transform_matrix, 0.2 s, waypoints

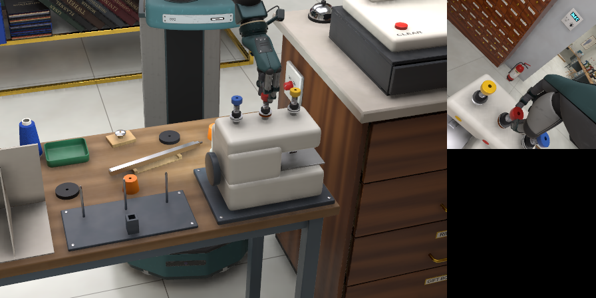R 693 181 266, 0 0 -100, 97 26 0, 8, tips 10 31 124, 18 64 125, 7 43 72. Camera 2134 -46 1090, -83 7 -56, 8 100 2
matrix: -0.257 0.966 -0.003 0.693 0.966 0.257 -0.005 0.181 -0.004 -0.004 -1.000 0.266; gripper: 0.008; thumb: 0.010 0.031 0.124; index: 0.018 0.064 0.125; middle: 0.007 0.043 0.072

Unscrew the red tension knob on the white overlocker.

matrix: -0.258 0.966 -0.004 0.692 0.966 0.258 -0.006 0.180 -0.004 -0.006 -1.000 0.266; gripper: 0.000; thumb: 0.015 0.044 0.121; index: 0.019 0.052 0.121
